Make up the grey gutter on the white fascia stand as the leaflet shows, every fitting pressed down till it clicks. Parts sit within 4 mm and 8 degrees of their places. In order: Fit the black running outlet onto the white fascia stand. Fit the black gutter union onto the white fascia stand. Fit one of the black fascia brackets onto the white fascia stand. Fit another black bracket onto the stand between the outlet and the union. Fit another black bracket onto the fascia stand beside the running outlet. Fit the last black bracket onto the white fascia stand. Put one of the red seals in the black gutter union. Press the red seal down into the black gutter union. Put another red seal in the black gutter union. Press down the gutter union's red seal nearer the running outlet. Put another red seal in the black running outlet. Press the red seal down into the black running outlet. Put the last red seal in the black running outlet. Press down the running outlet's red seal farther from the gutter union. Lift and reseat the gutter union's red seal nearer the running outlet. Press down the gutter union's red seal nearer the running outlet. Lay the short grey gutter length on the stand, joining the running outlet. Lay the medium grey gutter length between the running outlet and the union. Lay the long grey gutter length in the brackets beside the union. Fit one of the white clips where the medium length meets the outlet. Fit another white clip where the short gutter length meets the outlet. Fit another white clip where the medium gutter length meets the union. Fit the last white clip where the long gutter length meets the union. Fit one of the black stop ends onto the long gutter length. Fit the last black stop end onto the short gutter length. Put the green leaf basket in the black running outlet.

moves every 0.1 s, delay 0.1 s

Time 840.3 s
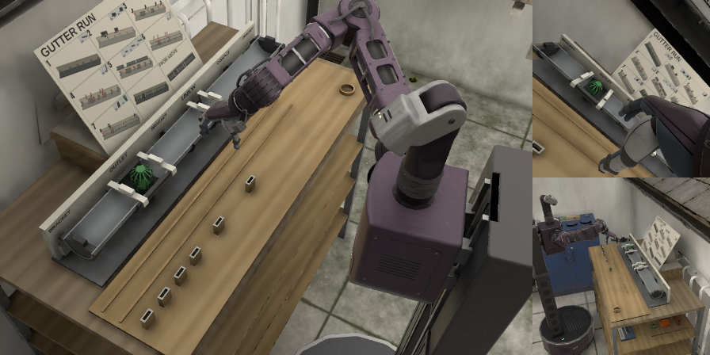C549 R476723472500600500413501549068t513499605i520580605m505580605r492534555l482533550e548668505

done
